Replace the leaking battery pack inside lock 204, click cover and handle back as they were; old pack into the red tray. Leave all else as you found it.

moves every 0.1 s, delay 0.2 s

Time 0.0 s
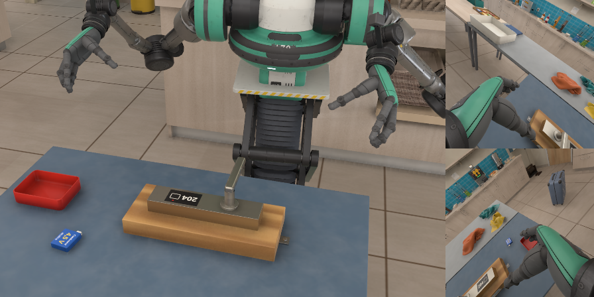C532 R417624531547547425412523460096t515488623i521606624m504606625r487607622l472604602e446651636 L564625476427557462444481580096t515512623i521394624m504394625r487393622l472396602e644646548

hold
B500497499
B501488496
B501475491
B502463487
B502453484
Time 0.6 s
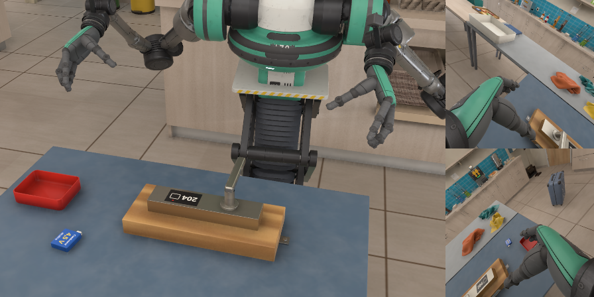C532 R415623532546547424411523460096t515488623i521606624m504606625r487607622l472604602e444651637 L561625476426556462444481581096t515512623i521394624m504394625r487393622l472396602e642646547

B503447482
B502444480
B502445480
B502448482
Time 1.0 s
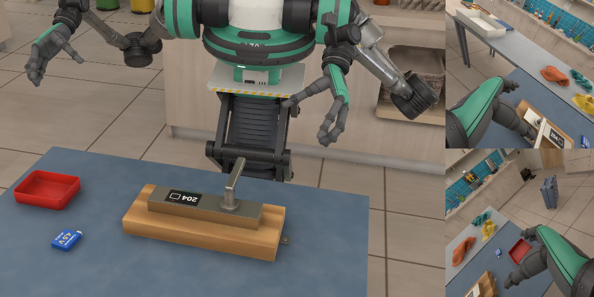C532 R391624541542547422409523465096t515488623i521606624m504606625r487607622l472604602e428651643 L535625478425557466448481583096t515512623i521394624m504394625r487393622l472396602e622646545

B502454484
B502463487
B502475491
B501488496
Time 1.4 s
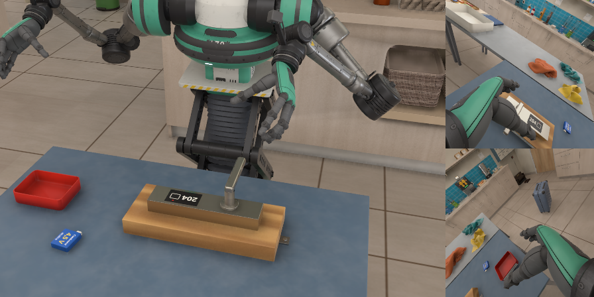C532 R368624551539546420408524469096t515488623i521606624m504606625r487607622l472604602e410651652 L507625481424557470452482586096t515512623i521394624m504394625r487393622l472396602e598646544

hold
hold
hold
hold
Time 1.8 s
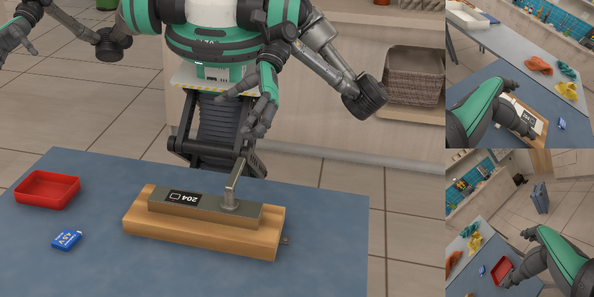C532 R362624554538546420408524470096t515488623i521606624m504606625r487607622l472604602e404651655 L501625482423557470453482586096t515512623i521394624m504394625r487393622l472396602e590646544

hold
hold
hold
hold
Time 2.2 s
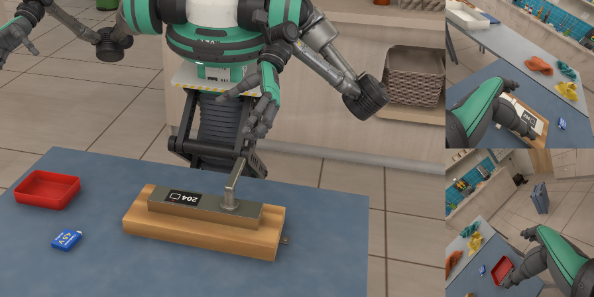C532 R363624553538546420407523470096t515488623i521606624m504606625r487607622l472604602e404651655 L502625482423557470453482586096t515512623i521394624m504394625r487393622l472396602e590646544

hold
hold
R508502495499497499500t500504501i500496501m500496500r500496500l500497502 L500500498499506495500t500496501i500504501m500504500r500505500l500503502
R518505488498493498500t500510501i500490501m500490500r500490500l500493504 L500501496497512490500t500490501i500510501m500510500r500510500l500507504
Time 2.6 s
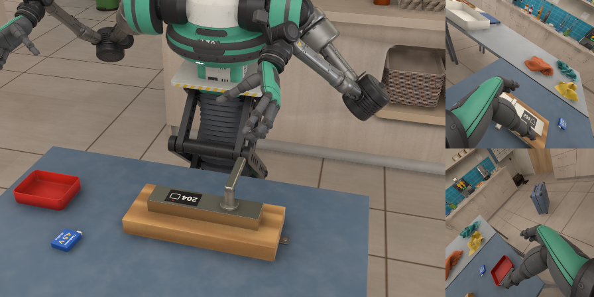C532 R363624553538547420407523470096t515488623i521606624m504606625r487607622l472604602e404651655 L502625482423557470453481586096t515512623i521394624m504394625r487393622l472396602e590646544

R527508482497489497500t500508502i500495501m500496500r500494500l500495502 L500502494496518486500t500489501i500512501m500512500r500512500l500509504
R531509478497487496500t500526503i500488502m500492500r500494500l500495502 L499503494495521484500t500487500i500512500m500512500r500512500l501509504
R534510477496485496500t500503500i500497500m500497500l500498501 L498502494495523483500t500488500i500511500m500512500r500512500l501508503
R535510476496484496500m500496500r500497500 L498502494495523482500t500488500i500511500m500512500r500512500l500509502
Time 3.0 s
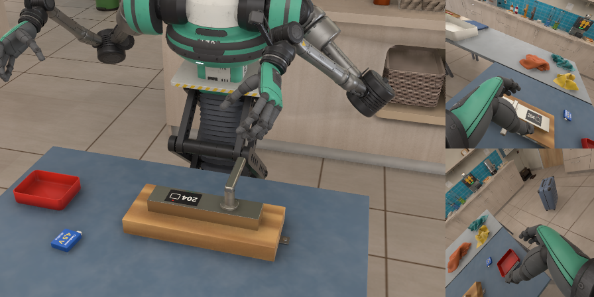C532 R371626548548543423412525460086t515497625i521598626m504599625r488599622l472597606e404653654 L502626481428567482468491594080t515501624i521406626m504405625r488405622l472404607e592642543

R535510476497485497500t500496499i500502499m500498500 L499502494494523482500t500487500i500511500m500512500r500512500l500512501
R535510476499487499500t501524499i500488501m500490500r500499500 L499503495494523483500t500494500i500506500r500507500
R536509476499488502500t500503500i500498500m500498500e489496494 L498504494493523484500t501487498i500506499m500503499r500505500l500506500
R537509476499488503500t500491499i500503499m500502500 L498505493492524485500t500501500i500502500m500502500r500502500l500502500
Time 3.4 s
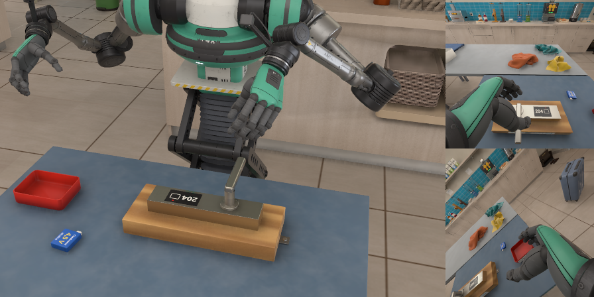C532 R386630539565537433424527441076t515503625i521594626m504594625r488596622l472596607e403654651 L502628479444583497499503600050t515486625i521420626m504420625r488420622l473418609e594636539

R536509476499488504500 L498505493491524486500t500498500i500503500m500504500r500503500l500503500
R536509476500487504500 L498505494491524487500t501483497i500510499m500506499
R536509476500487504500 L497505495491525487500t500499500i500502500m500501500
R536509475500487505500 L497505495491525487500t500492499i500505500m500503500
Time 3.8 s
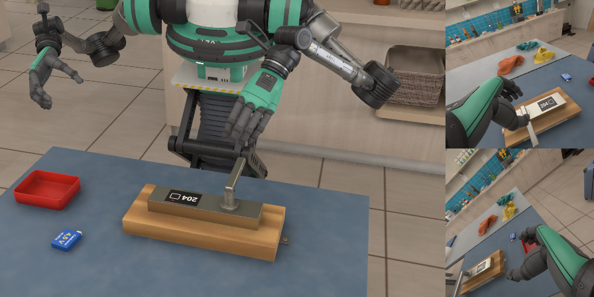C532 R402634529574539445434523428078t515501625i521593625m504594625r488595622l472596607e398653647 L502630476463593503534511594041t515481624i521425625m504425625r488424622l473422609e593633535

R536508475500488508500 L498505495491525487500t499509502i500496501m500499501
R537508475500489510500 L499505495490525488500t499506501i500497500
R537508475501489511500 L499505495489525490500
R537508476501490511500 L499506496488525491500
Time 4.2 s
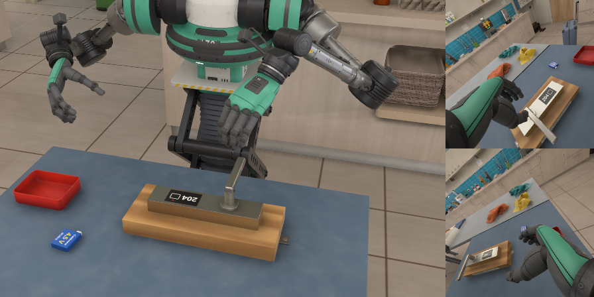C532 R417638519579546459447518417079t515500625i521594625m504594625r488595622l472596607e389649639 L501633474481598500566512574034t515477624i521428626m504427625r488425622l473423609e590631532

R536507476501491511500 L499506495487525491500
R537508476500492510500 L499507495487525491500
R537508475501492511500 L499507495487525492500
R538508475501492514500 L500507495486525493500
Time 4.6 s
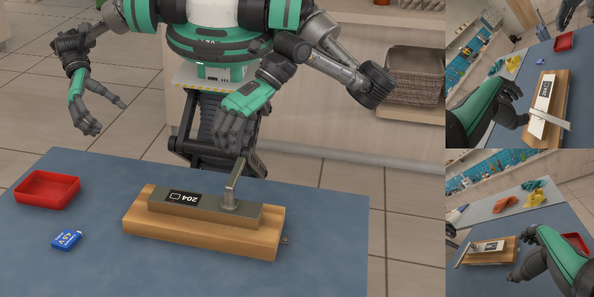C532 R432642510576559471457512411079t515499625i521594625m504594625r488595622l472596607e379642624 L501635472493599488589512544040t515481624i521426625m504426625r488425622l473423609e588630530

R539507475501492517500 L500507496485525494500
R540506476501493518500 L501507497484525495500
R538506478500494518500 L501507497484524496500
R535505480500494516500 L501506497484522496500
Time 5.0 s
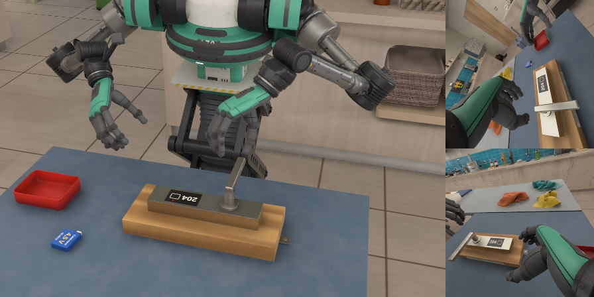C532 R447646500565573481466506406079t515499625i521594625m504594625r488595622l472596607e382646602 L501638469495595470599508508040t515481624i521426625m504426625r488425622l473423609e587631529

R528505484500495512500 L500505497487518497500
R520503488500497509500 L500504498491514498500
R510502494 L500502499495508499500
hold
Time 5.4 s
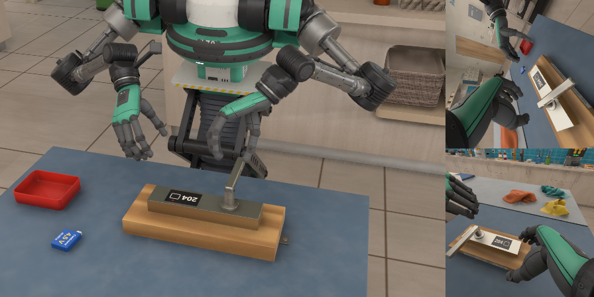C532 R459649493550585486472500404079t515499625i521594625m504594625r488595622l472596607e391647583 L501640467489588454598501479040t515481624i521426625m504426625r488425622l473423609e588632530

R500500501500500500500
hold
hold
hold
L500513502t500497500i500501500m500501500r500502500l500502500
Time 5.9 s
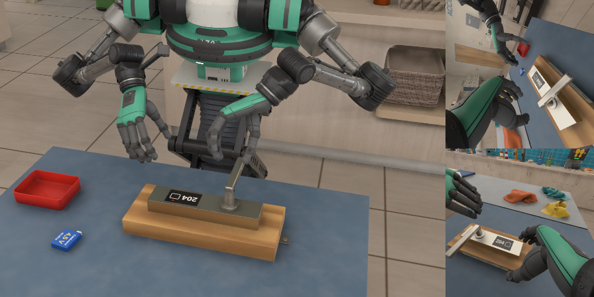C532 R461649492548587486473500404079t515499625i521594625m504594625r488595622l472596607e393647579 L501641467487586452597500474040t515481624i521426625m504426625r488425622l473423609e588632531

L499527504500501500500t501491499i500504500m500502500
L499537504t500497500i500501500m500501500r500502500l500502500
L499536503t500501500i500501500m500501500
L499531502
L499522501
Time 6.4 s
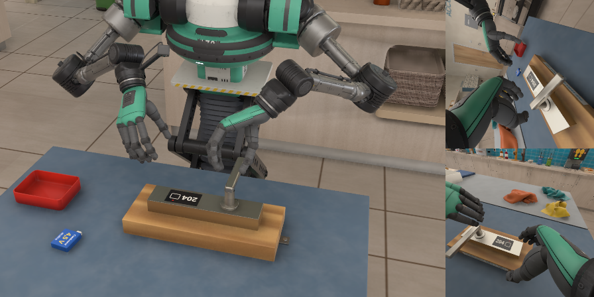C532 R461649492548587486473500404079t515499625i521594625m504594625r488595622l472596607e393647579 L500650468487587452596500473032t515475624i521428625m504427625r488427622l473425609e589635534

L500511500t500501500
hold
L500500500
hold
